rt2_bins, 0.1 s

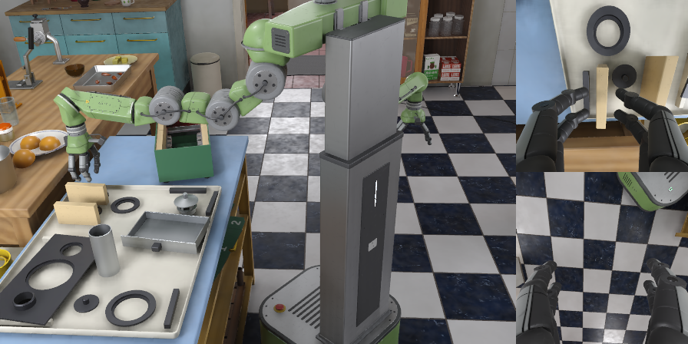R 64 -596 725, 0 0 -100, 69 72 0, 126, tips 18 -74 147, 18 74 147, -18 74 147, -18 -74 147. L 551 585 901, 0 -1 -100, -58 81 0, 38, tips 18 27 147, 18 -27 146, -18 -27 147, -18 27 146. Base. Camera -993 1240 1756, 64 -59 -49, -70 -72 -5

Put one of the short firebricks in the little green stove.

0 128 128 128 128 128 128 0 128 128 128 128 128 128 128 128 128 128 128 128 128 128 128 128 128 128 179 128 128 128 128 128 128 128 128 128 128 128 128 128 128 128
